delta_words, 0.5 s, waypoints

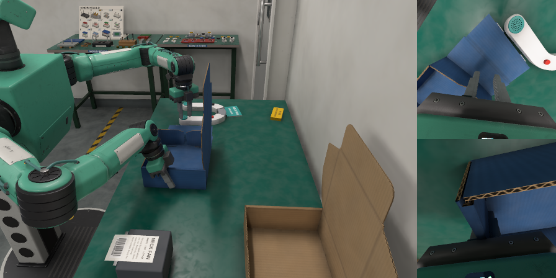R -133 665 789, 36 93 -2, 8 0 100, 9. L -104 578 1123, -1 100 -1, 84 1 54, 29. Base. Camera 687, -1 53 85, 100 1 0

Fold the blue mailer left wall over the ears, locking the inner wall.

R right 2 down 6 tipright 1 close 3 L down 20 away 40 ccw 22 close 29 B500500500
